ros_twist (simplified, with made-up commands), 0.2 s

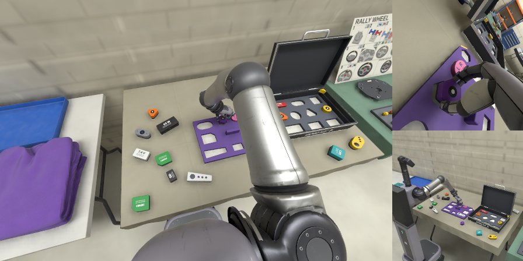R 541 -271 45, -1 -1 -100, 0 -100 1, 39, tips 13 13 105, 20 64 105, 5 64 105, -8 36 47. Base. Head -14 57. Camera 119 -19 663, 52 -13 -84, -25 -97 0

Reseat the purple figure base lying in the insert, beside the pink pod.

twist: {linear: {x: 0.007, y: -0.001, z: -0.035}, angular: {x: 0.05, y: -0.08, z: 0.04}}
gripper: {position: 0.024}
thumb: {thumb_x: 0.000, thumb_y: 0.000, thumb_z: 0.000}
index: {index_x: 0.000, index_y: 0.000, index_z: 0.000}
middle: {middle_x: 0.000, middle_y: 0.000, middle_z: 0.000}
ring: {ring_x: 0.000, ring_y: 0.000, ring_z: 0.000}
cmd_vel: {linear: {x: 0.000, y: 0.000}, angular: {z: 0.00}}
head: {pan: 0.00, tilt: 0.00}
